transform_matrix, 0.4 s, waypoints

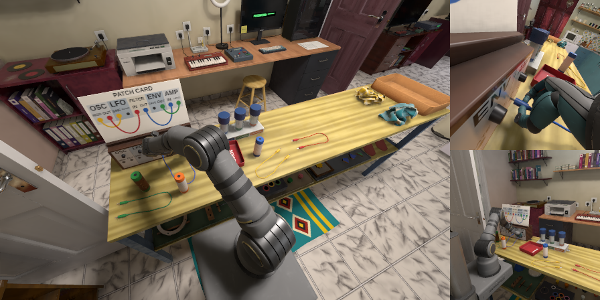R 563 122 45, 42 -2 -91, -4 -100 0, 1, tips 15 29 90, 16 48 92, 6 37 53. Base. Camera 11 131 668, 59 -24 -77, -37 -93 0
matrix: 0.906 -0.039 0.422 0.563 -0.035 -0.999 -0.017 0.122 0.422 0.000 -0.906 0.045; gripper: 0.001; thumb: 0.015 0.029 0.090; index: 0.016 0.048 0.092; middle: 0.006 0.037 0.053
base: 0.000 0.000 0.000

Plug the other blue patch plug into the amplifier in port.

matrix: 0.906 -0.038 0.422 0.576 -0.035 -0.999 -0.016 0.122 0.422 0.000 -0.906 0.044; gripper: 0.000; thumb: 0.018 0.045 0.081; index: 0.019 0.032 0.081
